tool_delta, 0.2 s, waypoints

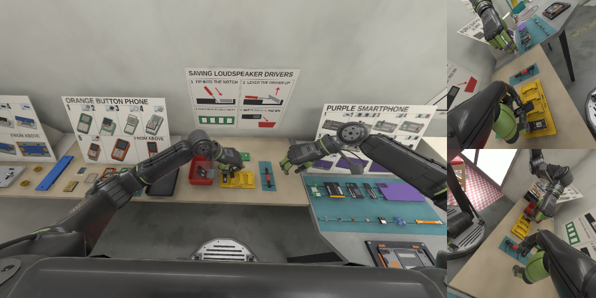R 263 504 290, 0 100 2, -100 0 4, 24, tips 15 27 125, 24 66 125, 6 66 126, -10 40 66, -21 39 60. L 33 545 309, 0 100 0, -98 1 -21, 6, tips 18 -32 107, 18 -60 109, 7 -45 63, -10 -41 57, -21 -41 51. Base. Camera 604, 0 79 62, 100 0 0

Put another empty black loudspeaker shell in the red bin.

R500500500500500500500t500500500i500500500m500500500l500500500 L484530491500500482495t500495498i501506497m500500500r500499499l500500500 B500500500
